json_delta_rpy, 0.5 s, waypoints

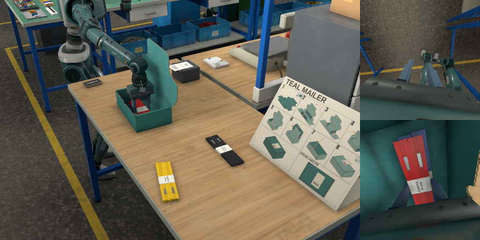R 296 -736 30, -1 1 -100, -96 -30 1, 53. L 293 268 143, 1 -1 -100, 1 -100 1, 35. Base. Camera 246 -2158 849, 13 84 -53, 99 -17 -1

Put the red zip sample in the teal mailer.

{"right": {"position": {"x": 0.0, "y": -0.3, "z": -0.4}, "rotation": {"roll": -0.2, "pitch": -0.1, "yaw": 0.1}, "grip": 0.68}, "left": {"position": {"x": 0.3, "y": -0.2, "z": -0.2}, "rotation": {"roll": 0.0, "pitch": 0.0, "yaw": 0.3}}, "base": {"forward": -0.2, "left": 0.1, "turn_left": 0.0}}
